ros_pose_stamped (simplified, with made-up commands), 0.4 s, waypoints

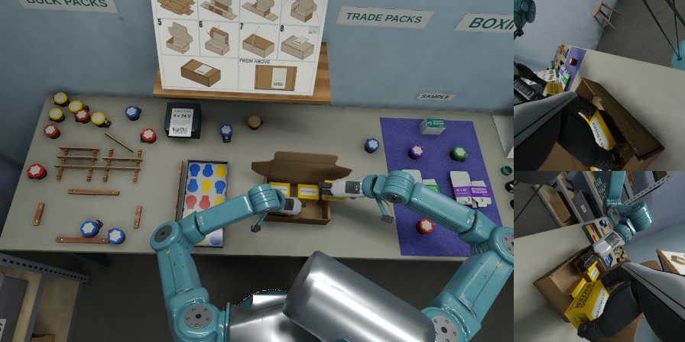R 480 -129 137, 35 1 -94, 5 100 3, 66, tips 16 5 124, 21 86 126, 4 86 125. L 452 26 58, 35 11 -93, 6 99 14, 66, tips 15 -5 124, 21 -86 125, 4 -86 125. Base. Camera 120 161 1095, 40 -4 -92, 1 -100 5
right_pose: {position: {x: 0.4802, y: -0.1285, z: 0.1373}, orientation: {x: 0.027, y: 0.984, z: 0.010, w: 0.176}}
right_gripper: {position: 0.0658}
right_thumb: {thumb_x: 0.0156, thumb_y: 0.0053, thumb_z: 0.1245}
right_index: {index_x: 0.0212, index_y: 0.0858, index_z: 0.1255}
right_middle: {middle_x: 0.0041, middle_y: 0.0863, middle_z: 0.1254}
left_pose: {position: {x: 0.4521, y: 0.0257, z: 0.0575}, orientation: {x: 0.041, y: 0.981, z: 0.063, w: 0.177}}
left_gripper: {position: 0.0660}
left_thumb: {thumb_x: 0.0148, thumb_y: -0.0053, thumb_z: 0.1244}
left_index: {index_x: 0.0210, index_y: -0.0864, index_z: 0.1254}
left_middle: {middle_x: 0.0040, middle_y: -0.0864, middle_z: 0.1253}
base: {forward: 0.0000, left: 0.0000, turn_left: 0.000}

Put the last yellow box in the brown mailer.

right_pose: {position: {x: 0.4802, y: -0.1285, z: 0.1375}, orientation: {x: 0.027, y: 0.984, z: 0.010, w: 0.176}}
right_gripper: {position: 0.0508}
right_thumb: {thumb_x: 0.0162, thumb_y: 0.0172, thumb_z: 0.1244}
right_index: {index_x: 0.0211, index_y: 0.0787, index_z: 0.1254}
right_middle: {middle_x: 0.0041, middle_y: 0.0820, middle_z: 0.1251}
left_pose: {position: {x: 0.4518, y: 0.0257, z: 0.0358}, orientation: {x: 0.040, y: 0.981, z: 0.063, w: 0.178}}
left_gripper: {position: 0.0515}
left_thumb: {thumb_x: 0.0153, thumb_y: -0.0114, thumb_z: 0.1244}
left_index: {index_x: 0.0210, index_y: -0.0829, index_z: 0.1254}
left_middle: {middle_x: 0.0040, middle_y: -0.0844, middle_z: 0.1253}
base: {forward: 0.0000, left: 0.0001, turn_left: 0.000}
